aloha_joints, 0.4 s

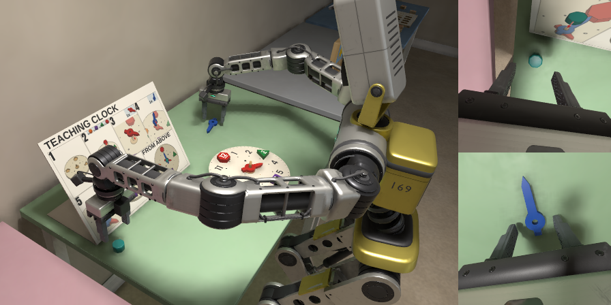R joints 96 35 -115 57 -74 75 -77, 574 -312 31, 0 0 -100, 100 8 0, 62. L joints 100 42 -112 56 -75 82 1, 565 364 83, 0 0 -100, -20 -98 0, 62. Torso joints 298. Base. Camera 117 924 845, 24 -77 -60, -93 -35 8
[1.748, 0.728, -1.946, 0.985, -1.314, 1.435, 0.012, 0.57, 1.671, 0.619, -2.003, 0.988, -1.288, 1.310, -1.337, 0.56, 0.298, 0.000, 0.000, 0.000]

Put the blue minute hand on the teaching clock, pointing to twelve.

[1.748, 0.727, -1.946, 0.984, -1.314, 1.435, 0.012, 0.57, 1.658, 0.614, -2.002, 0.980, -1.291, 1.299, -1.341, 0.56, 0.298, 0.000, 0.000, 0.000]
